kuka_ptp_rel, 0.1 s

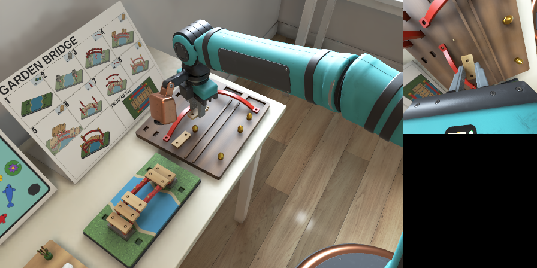R joints 25 9 99 0 73 -86, 670 -286 77, 0 -1 -100, -87 49 0, 23. Camera 427 311 786, 22 -58 -79, -94 -35 -1

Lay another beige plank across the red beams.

PTP_REL {A1 -1.09, A2 -0.45, A3 0.09, A4 -0.05, A5 0.41, A6 5.23}
GRIP(0.3)
